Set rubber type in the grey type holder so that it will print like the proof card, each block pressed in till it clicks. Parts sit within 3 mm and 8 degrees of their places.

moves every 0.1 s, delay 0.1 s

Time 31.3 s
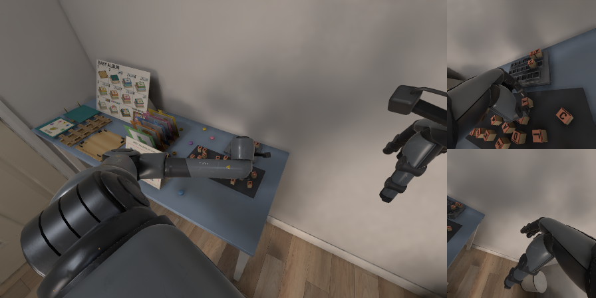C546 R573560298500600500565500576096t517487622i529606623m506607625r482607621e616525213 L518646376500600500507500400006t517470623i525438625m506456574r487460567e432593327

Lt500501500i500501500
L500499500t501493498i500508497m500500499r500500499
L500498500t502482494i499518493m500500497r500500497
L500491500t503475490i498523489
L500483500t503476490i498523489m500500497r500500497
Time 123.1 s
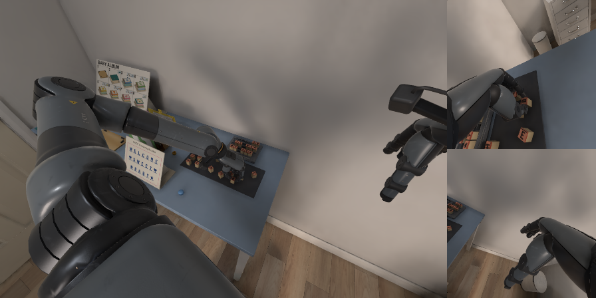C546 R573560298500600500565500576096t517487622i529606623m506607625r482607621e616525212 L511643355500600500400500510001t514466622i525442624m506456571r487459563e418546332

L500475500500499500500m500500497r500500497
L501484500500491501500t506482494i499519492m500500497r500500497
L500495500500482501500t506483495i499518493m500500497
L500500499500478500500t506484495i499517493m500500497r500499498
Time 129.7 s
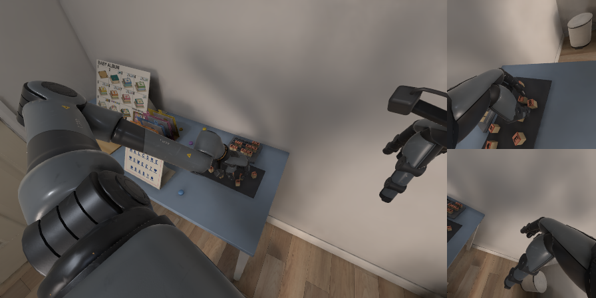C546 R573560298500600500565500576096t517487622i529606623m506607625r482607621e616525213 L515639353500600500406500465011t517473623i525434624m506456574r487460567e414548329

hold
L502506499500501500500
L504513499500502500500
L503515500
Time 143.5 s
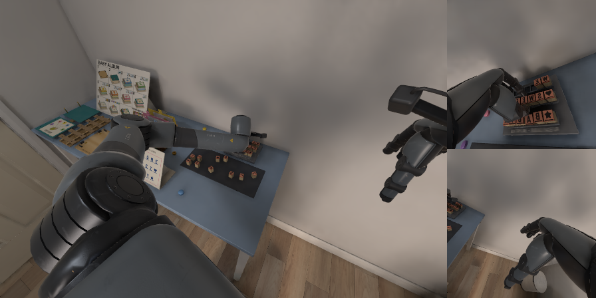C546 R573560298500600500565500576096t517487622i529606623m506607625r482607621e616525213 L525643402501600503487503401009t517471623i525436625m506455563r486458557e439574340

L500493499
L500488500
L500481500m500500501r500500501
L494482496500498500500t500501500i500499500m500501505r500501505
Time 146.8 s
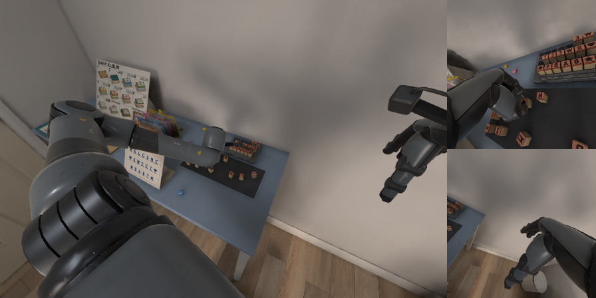C546 R573560298500600500565500576096t517487622i529606623m506607625r482607621e616525212 L494641384500600500516500401000t513466622i525442624m506456572r487460564e417557331

L500483500500510500500t508480493i498520491m500500497r500500497
L500494500500519500500t508483494i498518492m500500497r500500497
L500500500500529500500t508485495i499516493m500500497r500500497
L500500500499536500500t507487496i499514495m500500497
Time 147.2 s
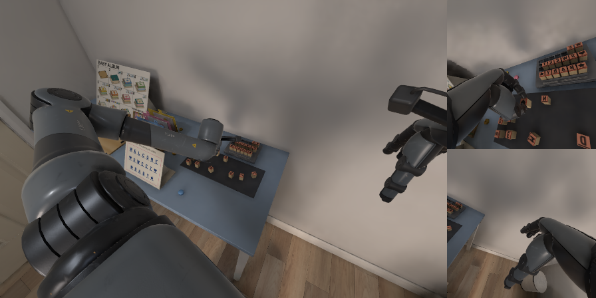C546 R573560298500600500565500576096t517487622i529606623m506607625r482607621e616525213 L494635384500600500495500400000t514466622i525441624m506456568r487460560e414549329

L500500500500539499500t506488496i499512495m500500497r500499498
L501499500500538499500t505489497i499512496m500500497r500499498
L500500499500535499500t504490497i499511496m500499498
L500500500500531499500r500499499
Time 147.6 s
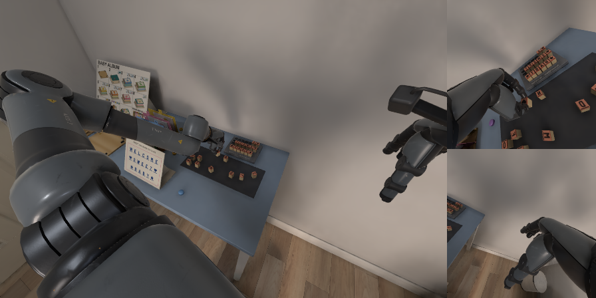C546 R573560298500600500565500576096t517487622i529606623m506607625r482607621e616525213 L494635384500600500443500418002t516467623i525441624m506456564r487459557e413540326

L500500501499528500500
L501499501500524500500r500499499
L501499500500521500500
L500500500500520500500
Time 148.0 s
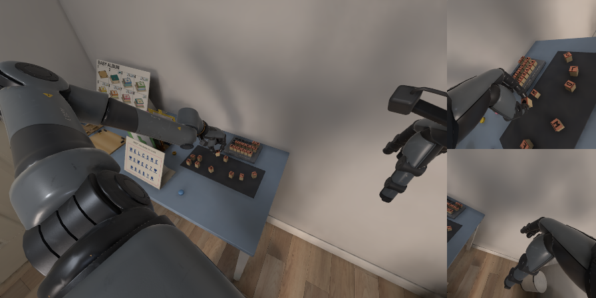C546 R573560298500600500565500576096t517487622i529606623m506607625r482607621e616525212 L494635384500600500415500447002t517467623i525441624m506455564r486458556e414538327

L500500500500522500500
L500501499500524500500e507502507
L501500498500524500500
L502499499499527500500
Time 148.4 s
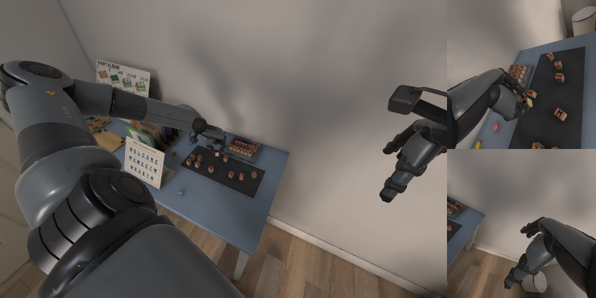C546 R573560298500600500565500576096t517487622i529606623m506607625r482607621e616525213 L494635384500600501403501477002t517467623i525441624m506455564r486458556e417540330

L501500499499533501500
L502500499499537500500
L501500499499539500500
L501501499500537500500
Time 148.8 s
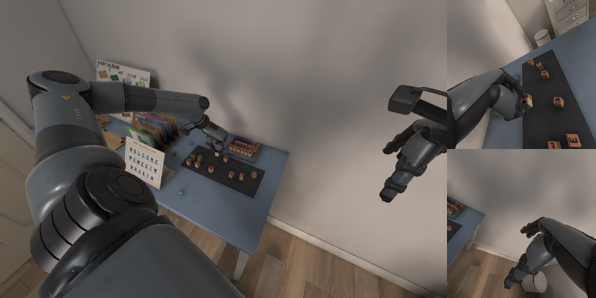C546 R573560298500600500565500576096t517487622i529606623m506607625r482607621e616525213 L495635384501600500404501527002t517467623i525441624m506455564r486458556e422549335

L500503499500531501500
L500505499500522501500
L500507499500511501500
L500509500
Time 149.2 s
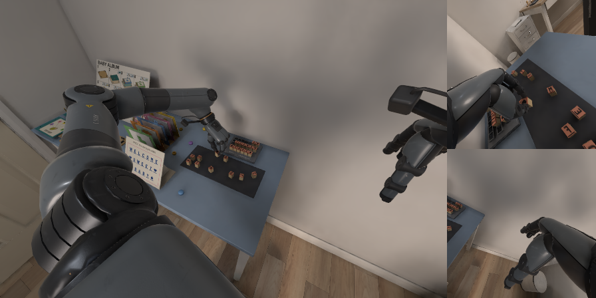C546 R573560298500600500565500576096t517487622i529606623m506607625r482607621e616525212 L495637384501600500422500563002t517467623i525441624m506455564r486458556e428556339

L500515500
L499519500
L500516500
L500511500
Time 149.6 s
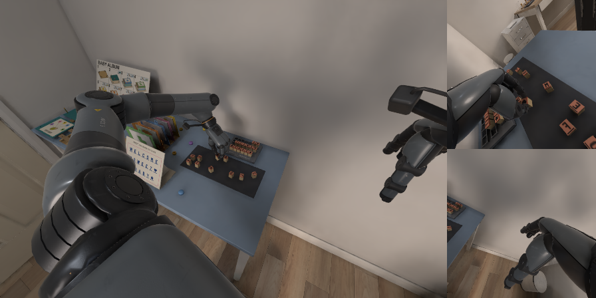C546 R573560298500600500565500576096t517487622i529606623m506607625r482607621e616525213 L495643384500600500423500563002t517467623i525441624m506455564r486458556e430559339

L500506499
L499503500t502489497
L500501500
hold
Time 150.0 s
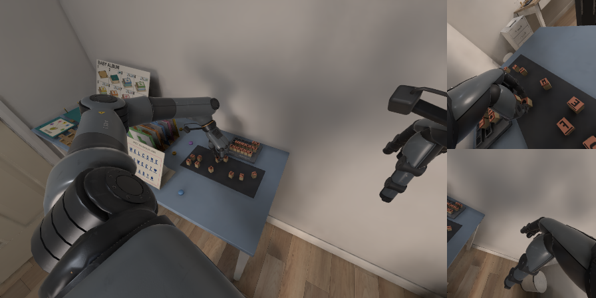C546 R573560298500600500565500576096t517487622i529606623m506607625r482607621e616525213 L495646384500600500423500563002t517467623i525441624m506455564r486458556e430560340

hold
hold
Lt501493498i499507497
Lt500499500i500501500
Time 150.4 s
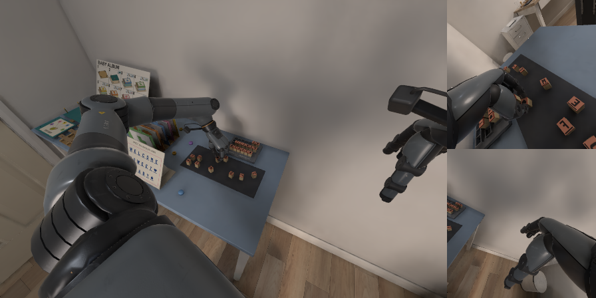C546 R573560298500600500565500576096t517487622i529606623m506607625r482607621e616525213 L495646384500600500423500563002t516467623i525441624m506455564r486458556e430560339

Lt500501500i500499500
Lt500502500i500499500
Lt500502500i500498500
Lt500502500i500498500
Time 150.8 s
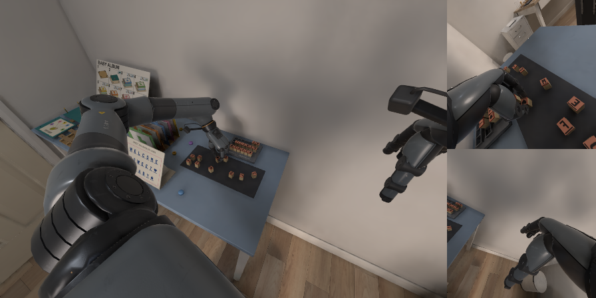C546 R573560298500600500565500576096t517487622i529606623m506607625r482607621e616525213 L495646384500600500423500563006t516469623i525439625m506455564r486458556e430560339

Lt500503500i500497500
Lt501503500i500497500m500501505r500501504
Lm500500506r500501505
Lm500500506r500500506
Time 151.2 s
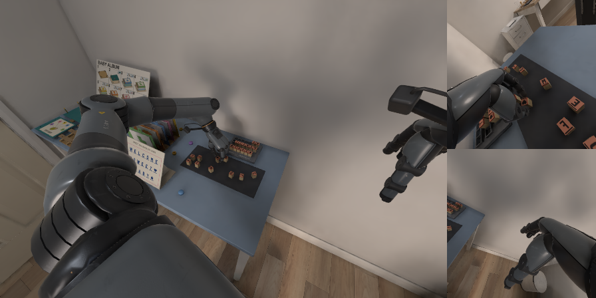C546 R573560298500600500565500576096t517487622i529606623m506607625r482607621e616525213 L495646384500600500423500563010t516472623i525435625m506456568r487459559e430560339

Li500499500m500500506r500501506
Lm500501505r500501505
hold
L500499500r500500502
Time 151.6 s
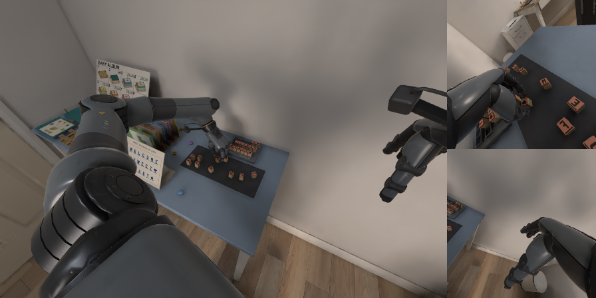C546 R573560298500600500565500576096t517487622i529606623m506607625r482607621e616525213 L495646384500600500423500563010t517472623i525434625m506457574r487460566e430560339

L500497500
L500494500
L500489500
L500483500
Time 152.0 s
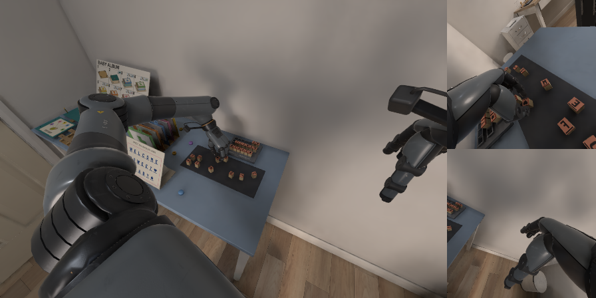C546 R573560298500600500565500576096t517487622i529606623m506607625r482607621e616525212 L495643384500600500423500563010t517472623i525434625m506457574r487459567e429559339

L500481499500497500500
L500484499500487500500m500500501e489481495
L500490499499476500500
L499495500500467500500
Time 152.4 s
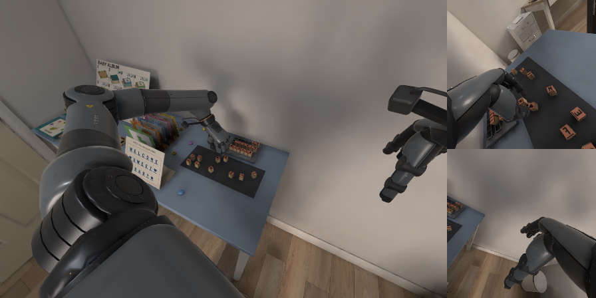C546 R573560298500600500565500576096t517487622i529606623m506607625r482607621e616525213 L495636384500600500412500547010t517472623i525434625m506457575r487459567e425552337

L498499500500462500500
L498499500500459499500
L498500499501462500500
L499500499501470500500
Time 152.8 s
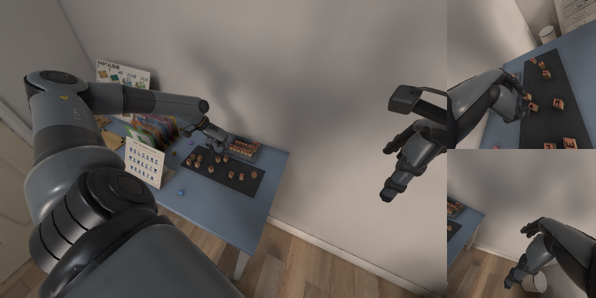C546 R573560298500600500565500576096t517487622i529606623m506607625r482607621e616525213 L495636384499600500400499492011t517473623i525434625m506457575r487459567e418542331

L500500500501476499500
L500500500500478500500
L500500500500479500500
L500500499500480499500
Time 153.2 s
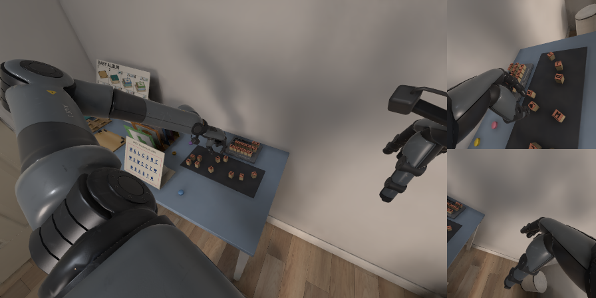C546 R573560298500600500565500576096t517487622i529606623m506607625r482607621e616525213 L495636384499600500409499458011t517473623i525434625m506457575r487459567e415538328

L500500498500481499500
L500501498500481500500
L500501499500478500500
L501500500501471500500
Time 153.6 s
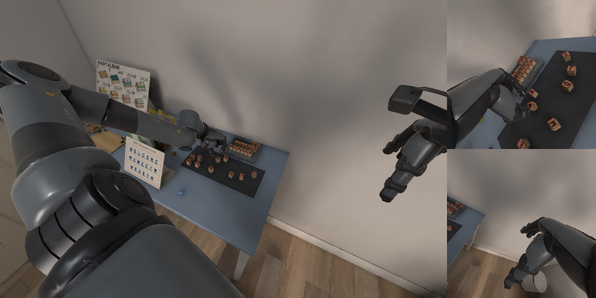C546 R573560298500600500565500576096t517487622i529606623m506607625r482607621e616525213 L494636383499600499426499433011t517473623i525434625m506457575r487459567e413539327

L501499500501465500500
L500499500501461499500
L500500500501460500500
L501500500500459500500
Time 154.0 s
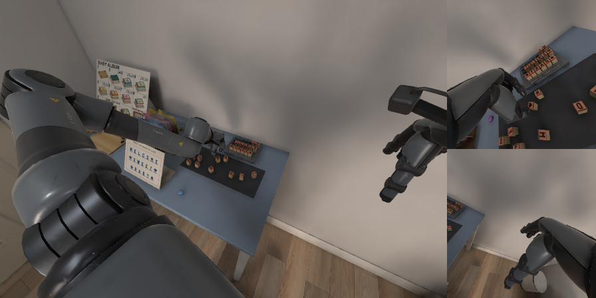C546 R573560298500600500565500576096t517487622i529606623m506607625r482607621e616525213 L494636383500600500473500404011t517473623i525434625m506457575r487459567e414545328

L500500500500459500500
L500500499500459501500
L500500499500459501500
L501500498499460501500e523530514
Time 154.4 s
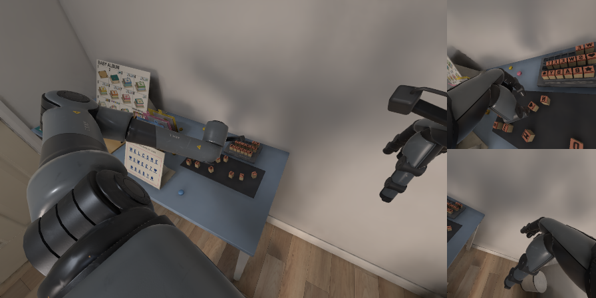C546 R573560298500600500565500576096t517487622i529606623m506607625r482607621e616525213 L494636383501600501534500406011t517473623i525434625m506457575r487459567e420558333

L501501498499461501500
L501504499499467501500
L500506499499475501500
L500506499500486501500
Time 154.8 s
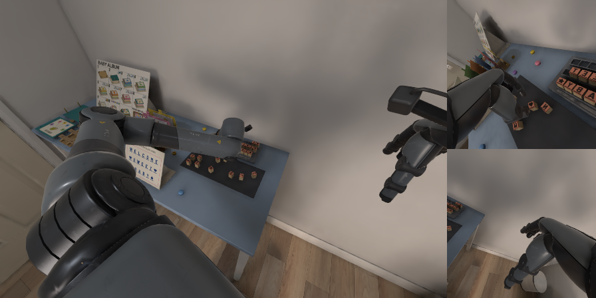C546 R573560298500600500565500576096t517487622i529606623m506607625r482607621e616525213 L494637383501600500575499433011t517473623i525434625m506457575r487459567e428568337

L499506499
L499505499
hold
L500501500
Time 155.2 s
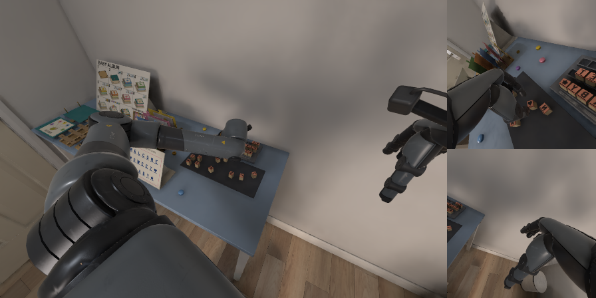C546 R573560298500600500565500576096t517487622i529606623m506607625r482607621e616526213 L494639382500600500577500437011t517473623i525434625m506457575r487459567e430570337

hold
hold
L500501500
L501506500500498500500
L501512500500497500500
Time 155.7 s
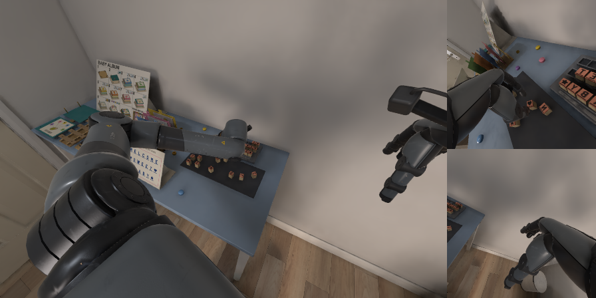C546 R573560298500600500565500576096t517487622i529606623m506607625r482607621e616526213 L494640383500600500578500437011t517473623i525434625m506457575r487459567e430571337

L500514500
L499512500t500498500i500502500
L500508499t500496500i499504500
L500504500
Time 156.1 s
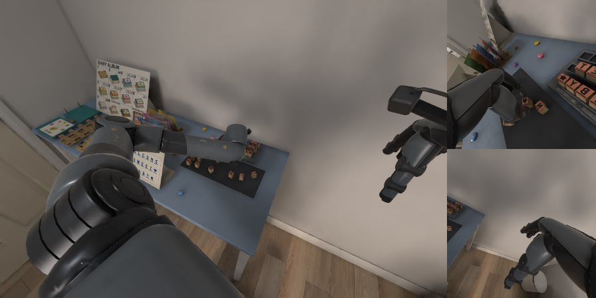C546 R573560298500600500565500576096t517487622i529606623m506607625r482607621e616525213 L494646383500600500579500438008t517471623i525436625m506457575r487459567e431574337

Lt500497500i499505500
L500500500t500499500i500502500
Lt501493498i499508497m500500499r500500499
L500498500t502483494i499517493m500500497r500500497
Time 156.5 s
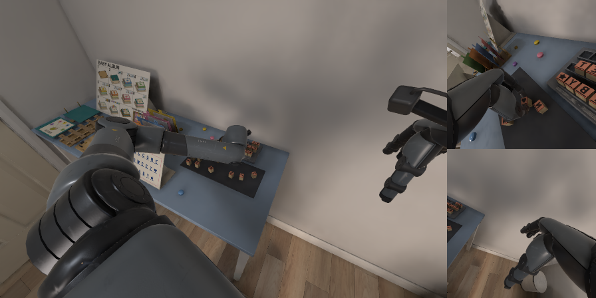C546 R573560298500600500565500576096t517487622i529606623m506607625r482607621e616525213 L494646383500600500579500438004t517468623i525440625m506457575r487459567e431574337

L500491500t503476491i498522489e499493502
L500483500t503478492i498521491m500500497r500500497e499489503
L500477500m500500497r500500497
L501475501500501500500t506480493m500500497r500500497
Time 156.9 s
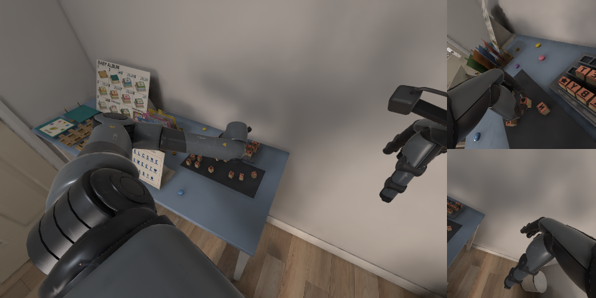C546 R573560298500600500565500576096t517487622i529606623m506607625r482607621e616525213 L494640383500600500579500438000t513466622i525442624m506457571r487459563e430570338

L505480507500508500500t507481493i499519491m500500497r500500497
L509488514499517500500t507483495i499516493m500500497r500500497
L514495521499526500500t506486495i499514494m500500497
L517499526500531500500t506487496i499513495m500500497r500499498
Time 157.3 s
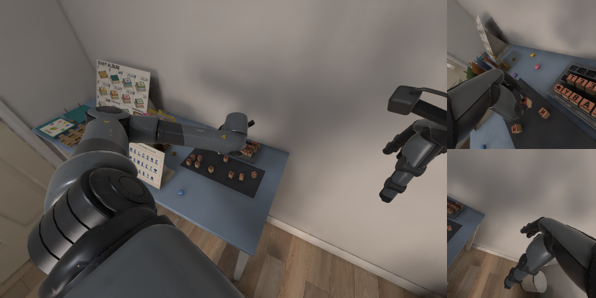C546 R573560298500600500565500576096t517487622i529606623m506607625r482607621e616526213 L498634388500600499562500422001t515466623i525441624m506456567r487459559e430566338

L518500528501533500500t505488496i499512495m500500497r500499498
L519500528500534499500t505488497i499511496m500499498
L519500528500535499500m500499498r500499499e499492501
L518500527501533499500i499512495m500499499e501493502
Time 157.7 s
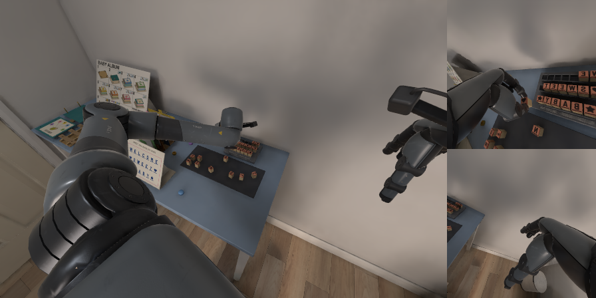C546 R573560298500600500565500576096t517487622i529606623m506607625r482607621e616526213 L506634400499600499516499401002t517467623i525441624m506456564r487458557e430564339

L515501524501528499500
L512503519500522499500
L509505512500512499500
L505506507
